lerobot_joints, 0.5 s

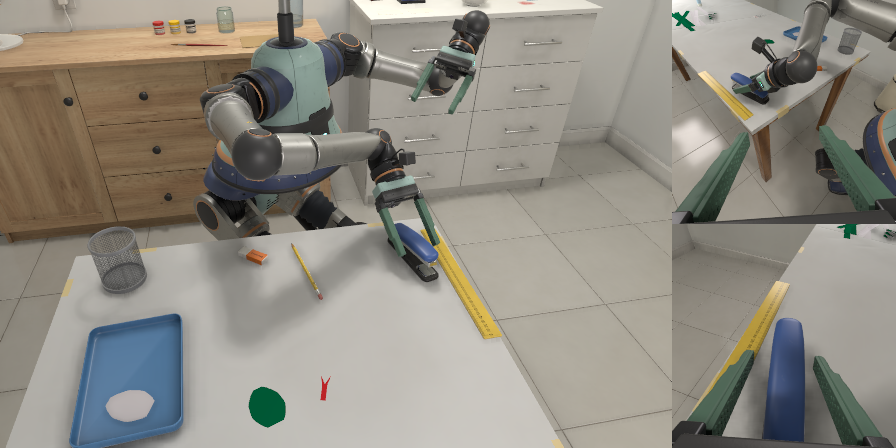R joints 100 37 -108 115 -139 95 111, 536 -226 42, 70 -42 -58, -50 -86 1, 68. L joints 66 38 -30 106 -70 87 -16, 410 68 207, 0 -84 -55, -99 -8 13, 80. Torso joints 130. Camera 837 -943 657, -46 66 -60, 82 57 0
{"right_j1.pos": 99.8, "right_j2.pos": 37.3, "right_j3.pos": -107.9, "right_j4.pos": 115.4, "right_j5.pos": -139.4, "right_j6.pos": 95.5, "right_j7.pos": 110.7, "right_grip.pos": 85, "left_j1.pos": 66.4, "left_j2.pos": 37.7, "left_j3.pos": -30.0, "left_j4.pos": 105.6, "left_j5.pos": -70.4, "left_j6.pos": 86.9, "left_j7.pos": -15.5, "left_grip.pos": 100, "t1.pos": 130.1}

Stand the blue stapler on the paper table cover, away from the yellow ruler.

{"right_j1.pos": 99.6, "right_j2.pos": 37.6, "right_j3.pos": -108.1, "right_j4.pos": 115.4, "right_j5.pos": -139.9, "right_j6.pos": 95.1, "right_j7.pos": 110.6, "right_grip.pos": 35, "left_j1.pos": 66.3, "left_j2.pos": 37.7, "left_j3.pos": -30.0, "left_j4.pos": 105.6, "left_j5.pos": -70.4, "left_j6.pos": 86.9, "left_j7.pos": -15.6, "left_grip.pos": 100, "t1.pos": 130.2}
